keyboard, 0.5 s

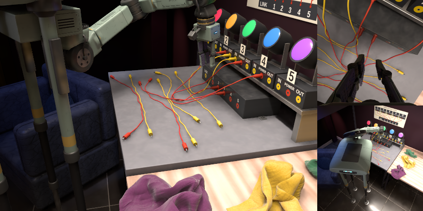R 191 336 1075, 14 99 10, 62 -1 -79, 26. Base. Camera 516, 0 44 90, 100 0 0

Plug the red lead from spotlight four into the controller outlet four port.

> a115 f26 w75 k1 q26 j1
